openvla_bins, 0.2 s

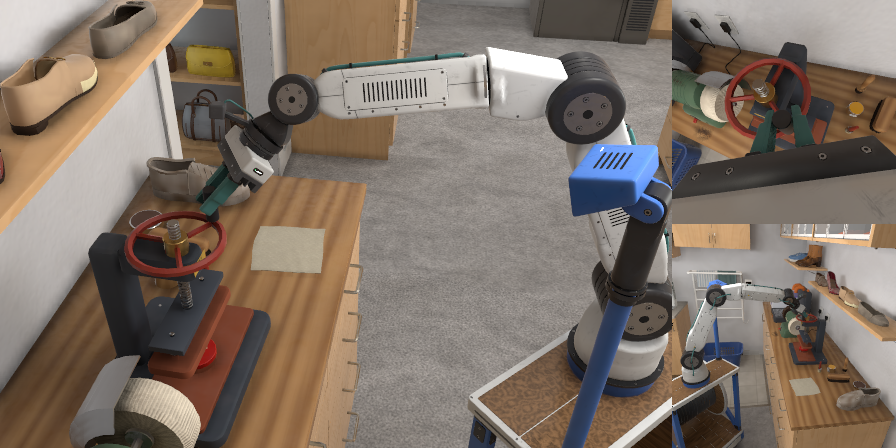R -211 -36 1141, -67 71 22, -35 -57 74, 22. Camera 1024, 0 -80 -61

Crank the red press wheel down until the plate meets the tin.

144 148 101 128 128 128 44
